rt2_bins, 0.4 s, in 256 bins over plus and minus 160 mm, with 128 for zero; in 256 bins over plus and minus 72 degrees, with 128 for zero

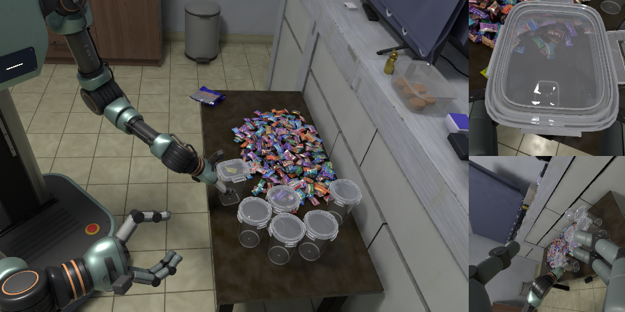R 646 27 804, 26 96 -12, 45 -23 -86, 66, tips 0 -42 142, 12 41 143, -12 41 143. L 475 443 486, 33 63 -70, 88 -47 0, 54, tips 0 38 145, 12 -33 147, -12 -33 147. Camera 935 -230 1383, -40 60 -69, 78 62 9

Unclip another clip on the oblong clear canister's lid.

0 128 128 128 128 128 128 121 128 128 128 128 128 128 128 128 128 128 128 128 128 128 128 112 128 143 129 128 113 129 128 112 129
